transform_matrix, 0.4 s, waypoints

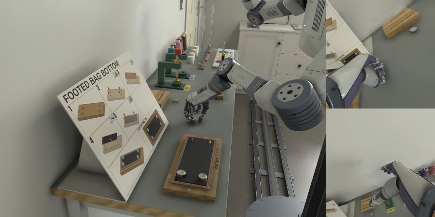R 544 -362 459, 49 66 -57, 75 -65 -11, 96, tips 15 -12 123, 21 106 124, 4 106 125, -13 107 122, -28 104 102. L 505 70 17, 0 0 -100, -100 1 0, 15, tips 15 -32 125, 24 -62 126, 6 -61 126, -10 -40 59, -21 -40 53. Base. Camera 576 1036 515, 5 -90 -43, -100 -6 2
right matrix: 0.445 0.748 0.492 0.544 0.377 -0.655 0.655 -0.362 0.812 -0.107 -0.573 0.459; gripper: 0.096; thumb: 0.015 -0.012 0.123; index: 0.021 0.106 0.124; middle: 0.004 0.106 0.125; ring: -0.013 0.107 0.122; little: -0.028 0.104 0.102
left matrix: -0.013 -1.000 0.003 0.505 -1.000 0.013 0.000 0.070 0.000 -0.003 -1.000 0.017; gripper: 0.015; thumb: 0.015 -0.032 0.125; index: 0.024 -0.062 0.126; middle: 0.006 -0.061 0.126; ring: -0.010 -0.040 0.059; little: -0.021 -0.040 0.053
base: 0.000 0.000 0.000

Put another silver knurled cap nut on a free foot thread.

right matrix: 0.444 0.750 0.491 0.544 0.377 -0.653 0.656 -0.362 0.812 -0.107 -0.573 0.459
left matrix: 0.204 -0.979 0.002 0.498 -0.979 -0.204 0.003 0.109 -0.003 -0.002 -1.000 0.060; gripper: 0.000; thumb: 0.016 -0.041 0.123; index: 0.023 -0.057 0.125; middle: 0.006 -0.057 0.124; ring: -0.010 -0.041 0.059; little: -0.021 -0.041 0.052
